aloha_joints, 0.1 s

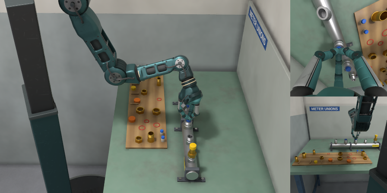R joints 22 17 91 -31 -81 -130, 460 -216 944, 1 0 -100, -26 96 -1, 0, tips 0 -7 153, 6 3 152, -7 4 152. Torso joints 811. Base. Camera -158 -1288 1960, 29 75 -60, 93 -36 0
[0.389, 0.290, 1.582, -0.540, -1.415, -2.265, 0.00, 0.000, -0.007, 0.153, 0.006, 0.003, 0.152, -0.007, 0.004, 0.152, 0.811, 0.000, 0.000, 0.000]

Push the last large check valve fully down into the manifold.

[0.390, 0.289, 1.545, -0.540, -1.394, -2.252, 0.00, 0.000, 0.000, 0.149, -0.003, -0.002, 0.148, 0.001, -0.001, 0.148, 0.810, 0.000, 0.000, 0.000]
